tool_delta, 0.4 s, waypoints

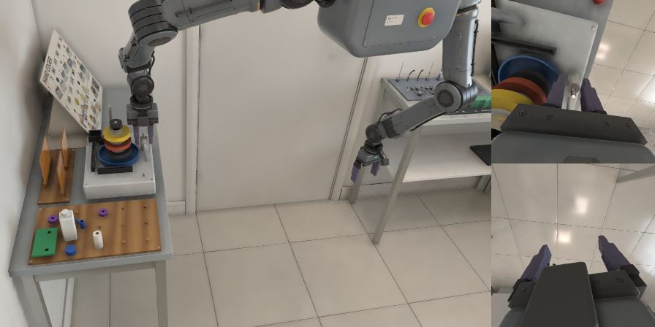R 565 1107 1415, 0 100 0, 87 0 49, 94. L -261 875 1234, 0 100 0, 97 0 23, 32. Base. Camera 1777, 5 61 79, 100 -8 0

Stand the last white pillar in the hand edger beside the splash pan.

R500500500 L500500483500500500499 B500500500
